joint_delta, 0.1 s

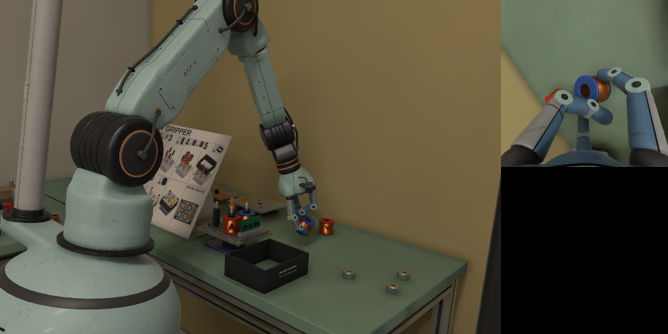R joints -5 32 109 -50 24 -72, 518 -29 66, 27 -28 -92, -47 80 -38, 43, tips 0 28 102, 28 13 148, -27 12 148. Torso joints 268. Base. Camera -477 -728 472, 72 66 -22, 68 -73 5

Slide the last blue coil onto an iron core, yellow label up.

R444518531224584787485i491498498m509498497 B500500500
